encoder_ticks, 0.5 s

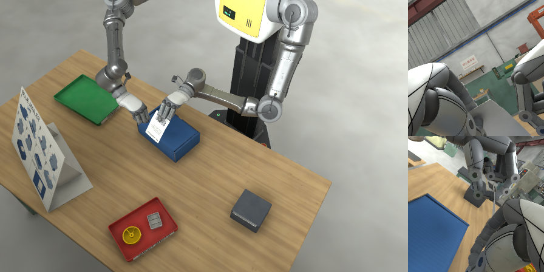R joints 61 43 -71 83 122 -45 -66, 640 -64 946, -1 28 -96, -5 96 28, 0, tips 18 43 122, 20 56 123, 7 47 74, -11 45 65. L joints 24 16 -59 100 -52 -77 88, 621 24 1010, 71 4 -70, -69 -19 -70, 0, tips 19 -44 122, 20 -55 123, 7 -49 68, -11 -47 60. Torso joints 852. Base. Camera 1151 675 2052, -46 -37 -81, -67 75 4
2743,2540,1243,2996,3440,1538,1295,0,18,43,122,20,56,123,7,47,74,-11,45,65,2319,2225,1371,3185,1455,1169,3050,0,19,-44,122,20,-55,123,7,-49,68,-11,-47,60,852,0,0,2048

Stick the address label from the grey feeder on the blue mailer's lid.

2742,2540,1244,2995,3440,1538,1294,0,18,45,121,20,53,122,7,47,74,-11,45,65,2319,2225,1371,3185,1455,1169,3050,0,17,-63,113,24,-37,111,7,-49,68,-11,-47,60,852,4,-14,2050
